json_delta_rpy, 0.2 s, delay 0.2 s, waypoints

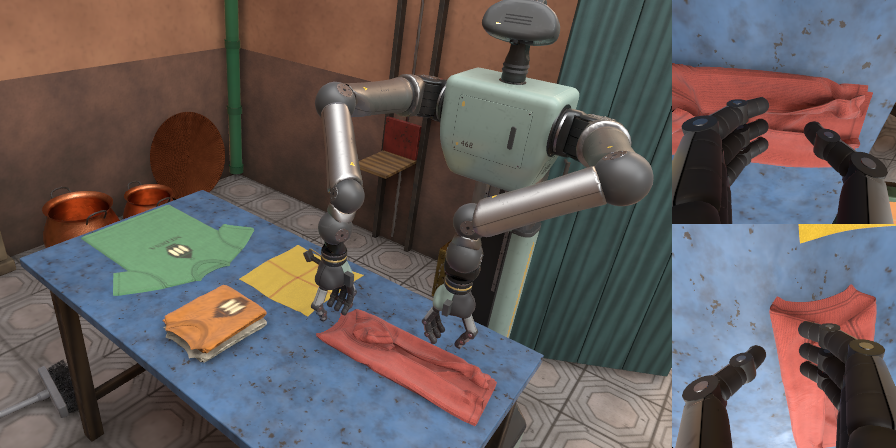R 602 -119 899, -3 0 -100, -100 2 3, 32, tips 0 -27 145, 23 23 146, 0 23 146, -23 23 146. L 484 138 893, -4 -1 -100, -8 100 -1, 35, tips 0 29 145, 23 -23 146, 0 -23 146, -23 -23 147. Base. Camera 1434 511 1716, -70 -53 -48, -63 77 6

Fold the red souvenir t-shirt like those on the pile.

{"right": {"position": {"x": 1.3, "y": -3.3, "z": 0.2}, "rotation": {"roll": 0.8, "pitch": -1.9, "yaw": 17.1}, "grip": 0.25, "thumb": {"thumb_x": 0.0, "thumb_y": 1.5, "thumb_z": 0.7}, "index": {"index_x": 0.0, "index_y": 0.5, "index_z": 0.2}, "middle": {"middle_x": 0.0, "middle_y": 1.0, "middle_z": 0.3}, "ring": {"ring_x": 0.0, "ring_y": 0.5, "ring_z": 0.2}}, "left": {"position": {"x": -4.6, "y": -37.4, "z": 0.3}, "rotation": {"roll": 1.1, "pitch": -1.7, "yaw": 0.0}, "grip": 0.26, "thumb": {"thumb_x": 0.0, "thumb_y": -3.9, "thumb_z": 0.0}, "index": {"index_x": 0.0, "index_y": -1.7, "index_z": 0.0}, "middle": {"middle_x": 0.0, "middle_y": -1.2, "middle_z": -0.4}, "ring": {"ring_x": 0.0, "ring_y": -0.8, "ring_z": -0.1}}, "base": {"forward": 0.4, "left": -0.8, "turn_left": 0.0}}
